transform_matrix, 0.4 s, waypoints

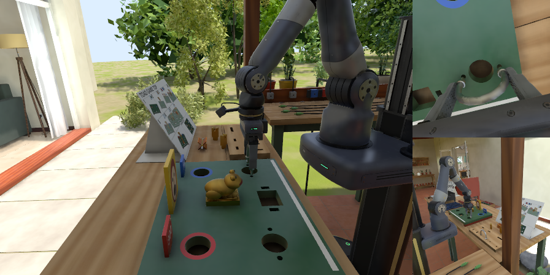R 392 48 88, 0 0 -100, -15 -99 0, 81. Base. Camera 599 677 393, -12 -93 -34, -99 14 -5
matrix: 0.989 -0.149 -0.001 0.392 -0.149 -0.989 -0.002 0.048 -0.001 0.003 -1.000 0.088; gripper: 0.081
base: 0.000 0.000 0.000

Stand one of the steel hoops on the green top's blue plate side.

matrix: 0.989 -0.149 -0.004 0.392 -0.149 -0.989 0.004 0.048 -0.004 -0.003 -1.000 0.079; gripper: 0.072
